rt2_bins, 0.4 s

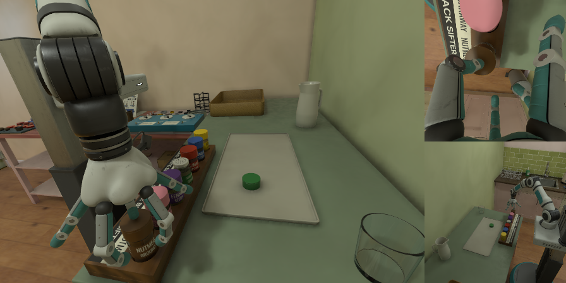R 458 -480 136, 0 0 -100, 64 -77 0, 76, tips 0 -46 146, 109 -35 133, 28 37 146, -27 37 146, -112 -37 130. Base. Camera 646 -690 390, -19 90 -40, 98 17 -9

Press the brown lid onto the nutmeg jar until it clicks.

0 126 130 105 128 128 128 132 128 128 128 129 128 127 128 128 128 128 128 128 128 128 128 128 128 128
